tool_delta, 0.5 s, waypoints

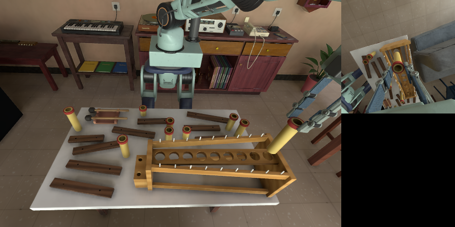R 365 297 297, -16 99 -1, 3 0 -100, 39. Base. Camera 1376, 4 71 71, 100 -5 0

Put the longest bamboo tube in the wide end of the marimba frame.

R521500611500501499491 B500500500
